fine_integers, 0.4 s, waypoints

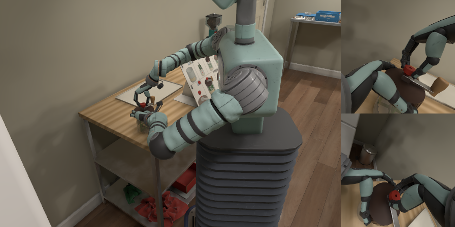R 425 -208 148, -1 0 -100, 100 7 -1, 19, tips 12 23 104, 20 56 105, 5 55 105. L 426 -201 105, 0 -93 -37, -100 0 -1, 81, tips 13 17 100, 19 -92 102, 4 -92 104. Base. Camera 185 883 779, 8 -84 -53, -100 -7 -4
42534,-20769,14796,-21333,-22920,89,1947,1242,2337,10410,1965,5600,10529,475,5488,10495,42575,-20080,10452,14818,-14908,10107,8060,1254,1691,9951,1854,-9231,10182,363,-9176,10450,0,0,0

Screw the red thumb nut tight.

42719,-20719,14838,-27543,-15235,9,390,1433,3815,10005,1854,4728,10268,476,4819,10223,42620,-20061,10325,14856,-14842,10012,8060,1170,1170,10121,1600,-7908,10544,384,-8274,10551,-5,-8,-4
